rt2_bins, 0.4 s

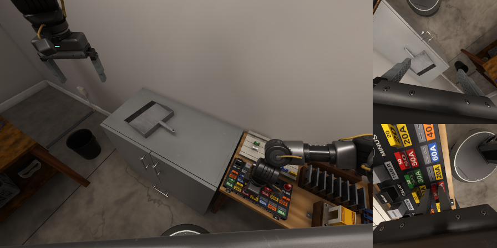R 332 -295 46, 0 1 -100, -83 55 0, 18. L 552 288 508, 0 0 -100, 0 100 0, 110. Base. Camera 126 -4 806, 62 -3 -79, -5 -100 0

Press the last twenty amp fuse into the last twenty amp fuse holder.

0 128 126 142 128 128 128 214 128 128 128 128 128 128 0 128 128 128
